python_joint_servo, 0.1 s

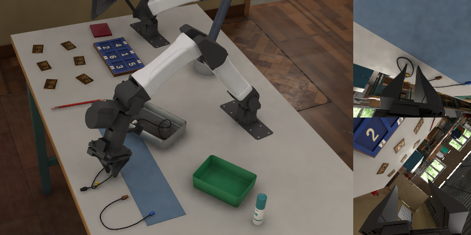R joints -46 -61 159 26 38 15, 272 -317 130, 93 17 -33, 9 77 64, 75. L joints 0 37 81 38 97 16, 546 310 12, 41 12 -90, -30 95 -1, 24. Camera 1082 1372 1170, -45 -64 -63, -84 54 4
right.servo_j([-0.811, -1.067, 2.768, 0.447, 0.659, 0.264])
right.gripper.move(0.075)
left.servo_j([-0.004, 0.645, 1.414, 0.656, 1.686, 0.281])
left.gripper.move(0.024)

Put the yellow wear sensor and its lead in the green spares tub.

left.servo_j([-0.010, 0.642, 1.421, 0.651, 1.698, 0.273])
left.gripper.move(0.000)
